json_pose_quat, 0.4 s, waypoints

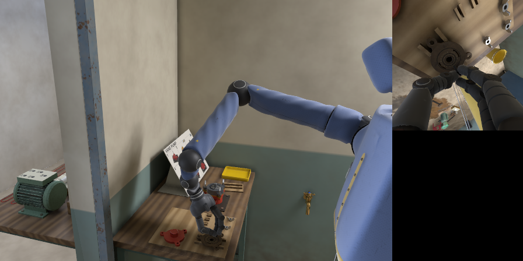R 625 -38 77, -41 -14 -90, -54 -76 36, 0, tips 0 -9 176, 15 9 178, -15 7 177. Base. Camera 295 1045 882, 35 -89 -30, -93 -37 1
{"arm": {"position": [0.625, -0.038, 0.077], "rotation": [0.134, 0.922, -0.318, -0.174], "gripper": 0.000, "thumb": [0.000, -0.009, 0.176], "index": [0.015, 0.009, 0.178], "middle": [-0.015, 0.007, 0.177]}, "base": [0.000, 0.000, 0.000]}

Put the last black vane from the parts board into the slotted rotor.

{"arm": {"position": [0.624, -0.038, 0.099], "rotation": [0.135, 0.922, -0.317, -0.175], "thumb": [0.000, -0.007, 0.175], "index": [0.015, 0.006, 0.176], "middle": [-0.015, 0.006, 0.176]}}
